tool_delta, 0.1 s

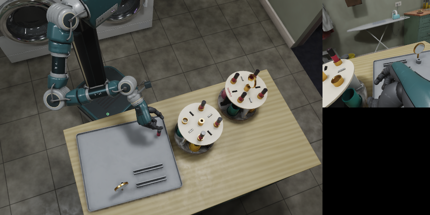R 81 1215 484, 75 66 -5, -7 0 -100, 18, tips 15 23 124, 15 70 126, 7 43 74, -10 40 66, -21 39 59. Base. Camera 2175, 6 91 42, 100 -7 0

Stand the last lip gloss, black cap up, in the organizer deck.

R463509506498500502499t500500500i500500500m500500500r500500500l501500500 B500500500
